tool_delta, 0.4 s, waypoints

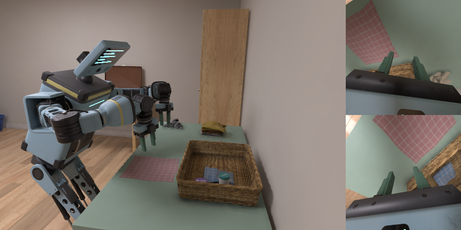R -104 422 1060, 10 98 15, 65 -18 74, 48. L -41 432 1458, 5 99 -16, 67 8 73, 48. Base. Camera 622, 0 25 97, 100 -1 0

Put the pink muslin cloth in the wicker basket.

R505611566507492466500 L524357563495510467500 B500500500
